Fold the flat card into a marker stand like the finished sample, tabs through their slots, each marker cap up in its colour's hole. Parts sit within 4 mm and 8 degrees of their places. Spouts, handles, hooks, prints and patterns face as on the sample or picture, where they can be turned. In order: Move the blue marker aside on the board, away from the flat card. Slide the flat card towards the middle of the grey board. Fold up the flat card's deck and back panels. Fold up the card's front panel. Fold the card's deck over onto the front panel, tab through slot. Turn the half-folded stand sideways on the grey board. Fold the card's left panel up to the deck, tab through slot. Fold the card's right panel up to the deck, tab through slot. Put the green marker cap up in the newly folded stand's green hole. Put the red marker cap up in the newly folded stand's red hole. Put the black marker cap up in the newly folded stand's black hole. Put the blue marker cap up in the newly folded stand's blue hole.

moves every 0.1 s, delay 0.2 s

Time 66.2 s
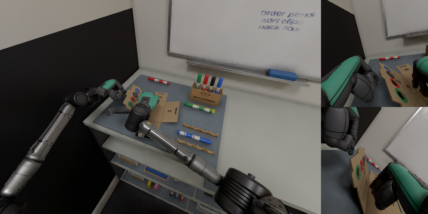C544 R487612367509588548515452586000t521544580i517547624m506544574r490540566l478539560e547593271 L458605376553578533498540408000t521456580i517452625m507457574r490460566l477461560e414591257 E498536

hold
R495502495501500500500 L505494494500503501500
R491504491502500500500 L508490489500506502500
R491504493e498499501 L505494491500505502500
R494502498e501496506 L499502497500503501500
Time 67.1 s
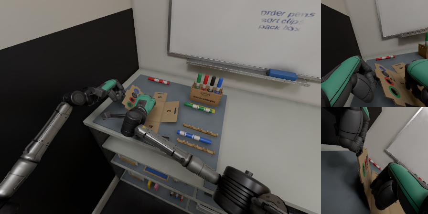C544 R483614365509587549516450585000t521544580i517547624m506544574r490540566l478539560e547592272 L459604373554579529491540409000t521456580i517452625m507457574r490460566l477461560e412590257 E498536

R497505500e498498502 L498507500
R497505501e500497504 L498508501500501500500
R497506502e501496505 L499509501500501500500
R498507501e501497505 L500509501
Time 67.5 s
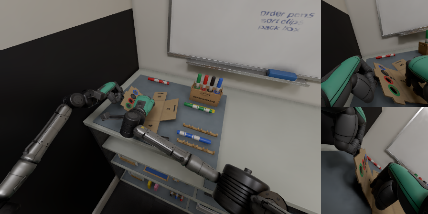C544 R482615365509587549516450585000t521544580i517549625m506544574r490540566l478539560e546591273 L457607373554579529490540409000t521456580i517453624m507457574r490460566l477461560e412590257 E498536

R498508501e500498503 L501509500500501501500
R498508502i500499500 L502509500
Ri500498499 Li500499500
hold
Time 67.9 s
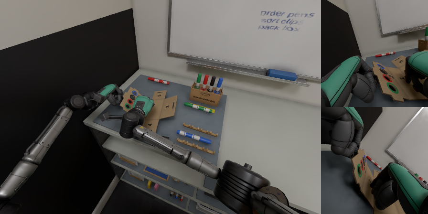C544 R482616365509586550516450585000t521544580i517550625m506544574r490540566l478539560e547590275 L457610374554579528488540409000t521456580i517453624m507457574r490460566l477461560e412591257 E498536

R499506501 L502501501
Ri500501500 Li500498501
hold
Li499497501
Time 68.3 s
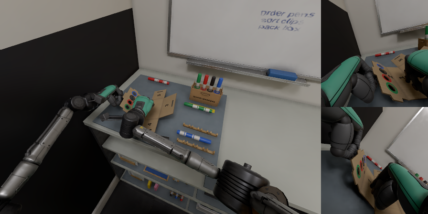C544 R482616365509586550516450585000t521544580i517548624m506544574r490540566l478539560e547589275 L457611373554579528488540409000t521456580i518454624m507457574r490460566l477461560e412591257 E498536

Li499497501
R499508501
R499510501
R500511500499500500500
R500510500
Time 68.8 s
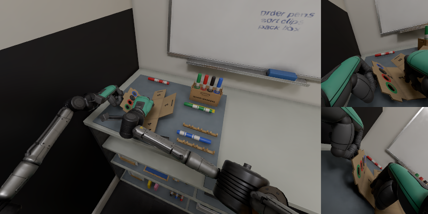C544 R481616365509586550516449585000t521544580i517548625m506544574r490540566l478539560e547589275 L457611373554580528488540409000t521456580i517451625m507457574r490460566l477461560e412591257 E498536

hold
hold
hold
R501510501 Li500501500
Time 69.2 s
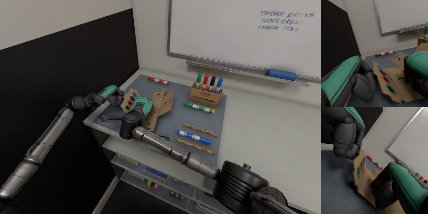C544 R481617365509586550516449585000t521544580i517549625m506544574r490540566l478539560e546590275 L457611373554580528488540409000t521456580i517451625m507457574r490460566l477461560e413591257 E498536

hold
R501511500
R501511500
R501512501
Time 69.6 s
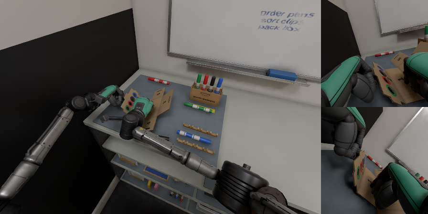C544 R481617365508586550516449585000t521544580i517549625m506544574r490540566l478539560e546590275 L457611373554580528488540409000t521456580i517452625m507457574r490460566l477461560e413591257 E498536

hold
hold
hold
R502509500
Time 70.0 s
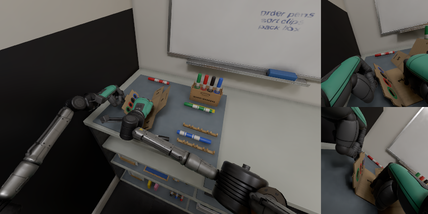C544 R481618365508586550516449585000t521544580i517549625m506544574r490540566l478539560e546590275 L457611373554580528488540409000t521456580i517452625m507457574r490460566l477461560e413591257 E498536

R502511500
Li500501500
R502512500i500501500
R502513501
hold
Ri500501500
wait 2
L502499499500504501500i500499500
Ri500501500 L505496497500507502500
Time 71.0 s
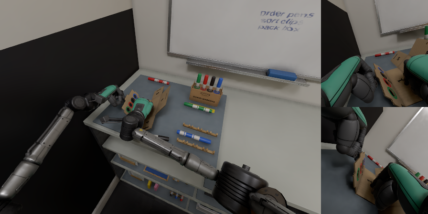C544 R481618365508586551516449584000t521544580i517550625m506544574r490540566l478539560e546590275 L457611374554580528488540409000t521456580i517453624m507457574r490460566l477461560e413591257 E498536

L510494496501510503500
L515493496501511504500
Ri500501500 L520493496501509504500i499498501
L523495497501506504500
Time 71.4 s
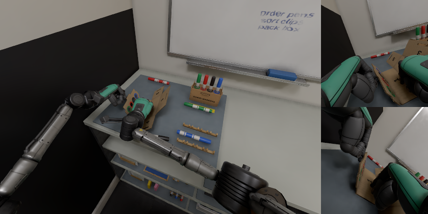C544 R481618365508586551516449584000t521544580i517550625m506544574r490540566l478539560e546590275 L461608371554581522475540412000t521456580i517454624m507457574r490460566l477461560e412589260 E498536

L522497498501503503500i499497501
Ri500501500 L518499498
L511501499
R502513502 L505502501
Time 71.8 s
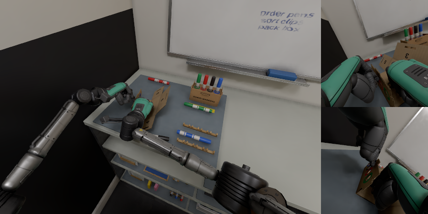C544 R481618365508586551516449584000t521544580i517550625m506544574r490540566l478539560e546590275 L469607370551583520469540414000t521456580i517452625m507457574r490460566l477461560e414589261 E498536

L502502502i500499500
Ri500501500
hold
Li500502499
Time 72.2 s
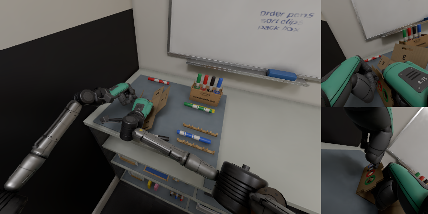C544 R481618365508586551516449584000t521544580i517551625m506544574r490540566l478539560e546590275 L470607370551583520469540414000t521456580i517451625m507457574r490460566l477461560e414589261 E498536

Ri500502500 Li500501500
hold
L499502502i500502500
L495502503i500501500
L489502504
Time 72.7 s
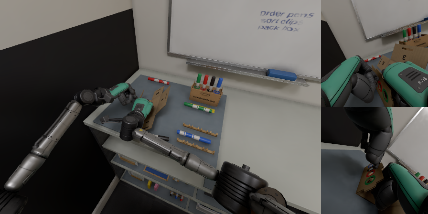C544 R481618365508586551516449584000t521544580i517551625m506544574r490540566l478539560e546590275 L470607370551583520469540414000t521456580i517452625m507457574r490460566l477461560e414589261 E498536

L479505505499497498500
R503513502 L472507506498494496500
R503511502 L469508504498493496500i500499500
R503509503 L471506499499494497500
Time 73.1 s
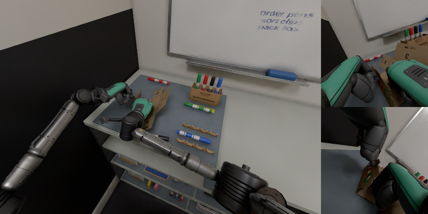C544 R481618365508586551516449584000t521544580i517551625m506544574r490540566l478539560e546590275 L466607370552583521470541414000t521456580i517453624m507457574r490460566l477461560e413589261 E498536

R503505503497501499500 L481501486501499501500
R503500503 L493494474502505505500
R504495503 L501489464503509508500e476494478
R506491502498500500500 L505488460503512509500
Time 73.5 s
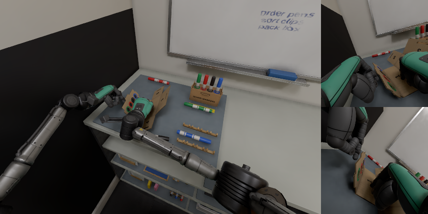C544 R481618365509587549516450585000t521544580i517549625m506544574r490540566l478539560e546590275 L455608366552582524476541412000t521456580i517452624m507457574r490460566l477461560e406589252 E498536

R511487497498497502500 L509488459504512510500
R518486492498494504500i499502501 L514490463504510510500
R529485485496487507500i500501500 L523496472504506509500
R537484480494482510500i500499500e567506486 L532501482504501509500
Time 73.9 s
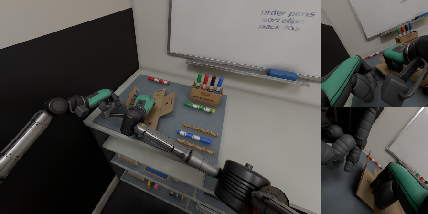C544 R485614365506588547515453587000t521544580i517548625m506544574r490540566l478539560e553591274 L457603350544587521458541419000t521456580i517452624m507457574r490460566l477461560e398586243 E498536

R543486479494480512500e574499482 L540506489505498509500
R544490480494481512500 L542507493506496510500
R544496484495485512500 L541510494506494509500
R543501488496489512500 L538512494505491508500
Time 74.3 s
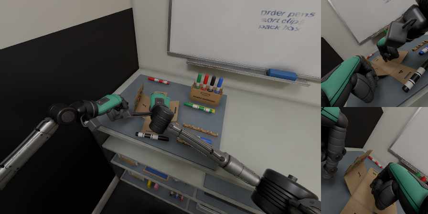C544 R497608358486590541501459591000t521544580i517548625m506544574r490540566l478539560e574592269 L468604344534591525451540422000t521456580i517452624m507457574r490460566l477461560e400588242 E498536

R544505491496491513500 L530516494503489505500
R544508492496492513500 L521518495502488503500
R536512493497494510500 L512516497501490501500
R525516495498495507500 L507511498501492500500
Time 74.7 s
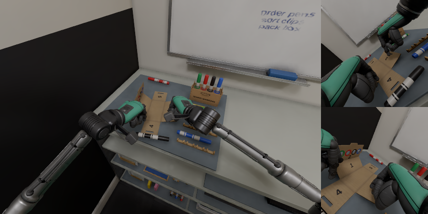C544 R516608351462587530490464593000t521544580i517548624m506544574r490540566l478539560e602584256 L484611341519592534458539418000t521456580i517452624m507457574r490460566l477461560e417600240 E498536

R512517497 L502506500
R504514499499499501500
R500508500
hold
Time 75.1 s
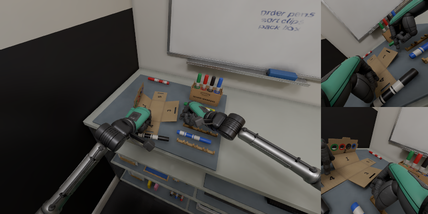C544 R525614349453584525488465593000t521544580i517548624m506544574r490540566l478539560e608581251 L487615341516592537466540415000t521456580i517452624m507457574r490460566l477461560e422603238 E498536

hold
hold
R499501500 L501501499
R499503500501500500500 L501503499
R499504500501499501500 L502506500499499500500
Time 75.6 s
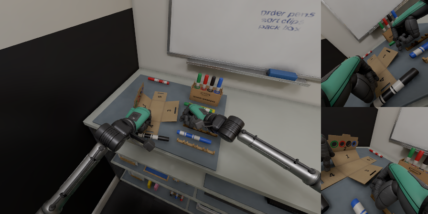C544 R525616349453584525488466593000t521544580i517548624m506544574r490540566l478539560e608581252 L487615341516592537465540415000t521456580i517452624m507457574r490460566l477461560e422603238 E498536

L503508500
R500501500 L503507500
L502505500
hold
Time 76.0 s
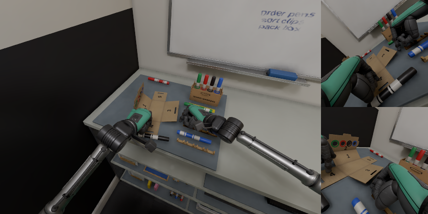C544 R525617349452584525488465593000t521544580i517548624m506544574r490540566l478539560e608581251 L488618341515592536466539415000t521456580i517452624m507457574r490460566l477461560e423603237 E498536

hold
hold
L500501499
L500504499
L500506500
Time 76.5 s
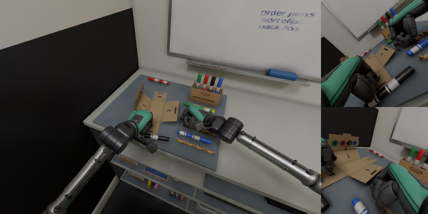C544 R525617349452584525488465593000t521544580i517548624m506544574r490540566l478539560e608581251 L488619341515592536466539415000t521456580i517452624m507457574r490460566l477461560e423603237 E498536

L499508500i499497501
L499509500
hold
R500501501 Li500498501
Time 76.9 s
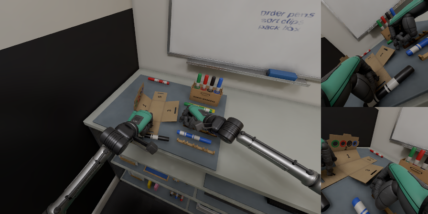C544 R524617350452584525488465593000t521544580i517548624m506544574r490540566l478539560e608581252 L488619341516591537466541415000t521456580i517451625m507457574r490460566l477461560e423604237 E498536

Li500499501
L500509501i500500501
R499500501e501498501 Li500503499
R498500502e500499502 L500510501
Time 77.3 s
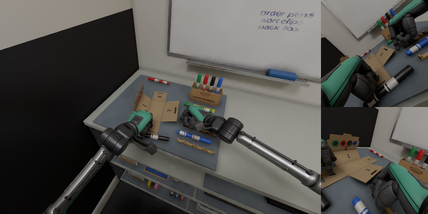C544 R525617349452584525488465593000t521544580i517548624m506544574r490540566l478539560e608581252 L488619341516591538466541415000t521456580i517451625m507457574r490460566l477461560e423604236 E498536

R496500502501500500500e498502502
R493501502
R493501502 L499509501
R496500502
